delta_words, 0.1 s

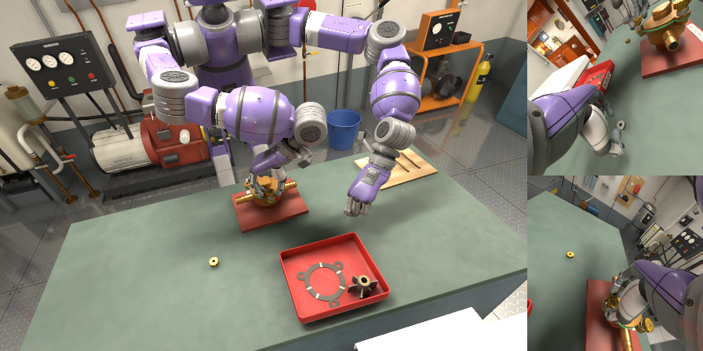R -43 493 496, 0 100 0, -97 0 22, 29, tips 15 25 124, 24 69 126, 6 69 125, -10 40 66. L 190 585 488, 0 100 0, 70 0 72, 15, tips 17 -25 107, 17 -68 107, 7 -43 75, -10 -40 66. Base. Camera 607, -8 66 75, 99 12 0

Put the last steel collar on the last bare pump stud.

R up 1 ccw 28 open 1t500500501i500500500m500500500r500500500 L right 0 open 1t500501500i500500500m500500500r500500500 B500500500
